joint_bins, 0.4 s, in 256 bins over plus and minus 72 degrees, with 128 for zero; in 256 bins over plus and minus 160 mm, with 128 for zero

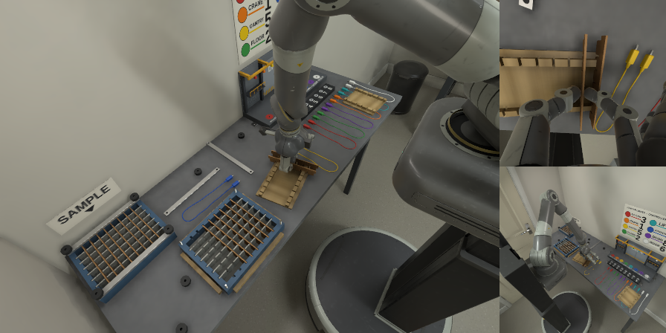R joints -40 54 -31 125 62 20 29, 461 30 844, 2 -15 -99, 16 -97 16, 5, tips 0 -16 176, 30 125 157, 0 12 177, -30 123 158. Torso joints 884. Base. Camera 165 565 1556, 43 -47 -77, -79 -61 -7

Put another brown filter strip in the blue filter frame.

128 128 128 128 128 128 128 0 128 132 128 128 128 128 128 125 128 128 128 128 128 128 128 128
